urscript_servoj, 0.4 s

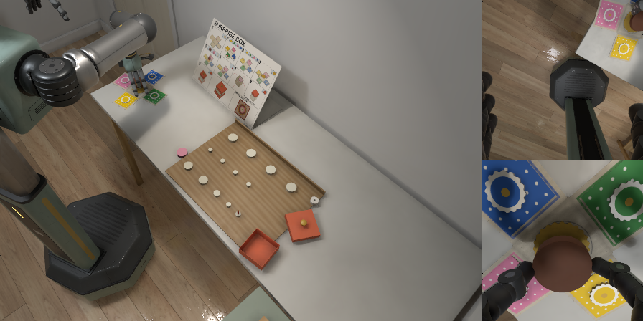R joints 85 11 -113 75 -65 2 -70, 556 -53 50, 0 0 -100, -70 -71 1, 53, tips 0 -36 145, 23 89 139, 0 34 146, -23 90 138. L joints 132 39 -108 118 -84 32 -105, 449 184 396, 0 0 -100, 0 -100 0, 126, tips 0 76 145, 23 -74 147, 0 -74 147, -23 -74 147. Torso joints 804. Base. Camera -424 -1011 1252, 53 23 -82, 42 -91 1
servoj([1.4915, 0.1840, -1.9801, 1.3124, -1.1432, 0.0293, -1.2148]) # right
rq_move(148) # right
set_thumb([0.000, -0.036, 0.145]) # right
set_index([0.023, 0.089, 0.139]) # right
set_middle([0.000, 0.034, 0.146]) # right
set_ring([-0.023, 0.090, 0.138]) # right
servoj([2.3006, 0.6819, -1.8826, 2.0535, -1.4651, 0.5671, -1.8284]) # left
rq_move(0) # left
set_thumb([0.000, 0.076, 0.145]) # left
set_index([0.023, -0.074, 0.147]) # left
set_middle([0.000, -0.074, 0.147]) # left
set_ring([-0.023, -0.074, 0.147]) # left
set_torso([0.804])
set_base([0.000, 0.000, 0.0000])

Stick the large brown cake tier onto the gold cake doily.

servoj([1.4822, 0.1871, -1.9820, 1.3035, -1.1327, 0.0325, -1.2255]) # right
rq_move(178) # right
set_thumb([0.000, -0.032, 0.144]) # right
set_middle([0.000, 0.028, 0.145]) # right
set_ring([-0.023, 0.090, 0.139]) # right
set_base([0.000, 0.000, 0.0001])
